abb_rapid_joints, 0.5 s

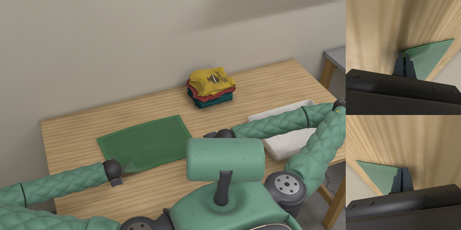R joints 91 64 -111 140 41 -62 -3, 594 -206 31, 53 19 -83, -84 0 -54, 2. L joints 94 63 -114 139 41 -64 -2, 602 219 28, 54 -13 -83, 84 1 54, 3. Torso joints 586. Base. Camera -486 340 1389, 69 -25 -68, -35 -94 -1
T_ROB_R: MoveAbsJ [90.9,63.6,-110.7,140.1,41.1,-62.1,-3.1], vmax, fine, tool0;
T_ROB_R: g_MoveTo 2.2;
T_ROB_L: MoveAbsJ [93.7,63.0,-113.7,139.2,41.2,-63.5,-1.6], vmax, fine, tool0;
T_ROB_L: g_MoveTo 3.0;
Set_torso [586.1];
Set_base [0.0,0.0,0.0];

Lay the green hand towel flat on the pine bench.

T_ROB_R: MoveAbsJ [90.8,63.7,-110.7,140.1,41.0,-62.1,-3.1], vmax, fine, tool0;
T_ROB_R: g_MoveTo 0.0;
T_ROB_L: MoveAbsJ [93.7,64.0,-113.8,139.6,41.0,-63.2,-2.2], vmax, fine, tool0;
T_ROB_L: g_MoveTo 0.1;
Set_base [0.0,0.2,0.0];
